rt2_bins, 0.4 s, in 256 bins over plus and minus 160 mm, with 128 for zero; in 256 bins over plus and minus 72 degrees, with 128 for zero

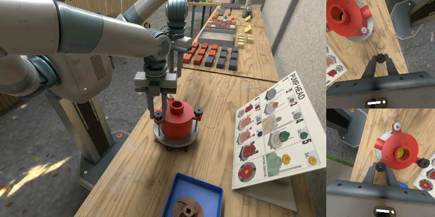R 527 -77 169, 0 0 -100, 94 35 0, 32. L 477 178 201, 0 0 -100, -99 15 0, 32. Base. Camera 753 -444 586, -36 65 -67, 88 47 -2

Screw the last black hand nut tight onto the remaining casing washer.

0 128 128 128 128 128 174 164 128 128 128 128 128 128 211 128 128 128
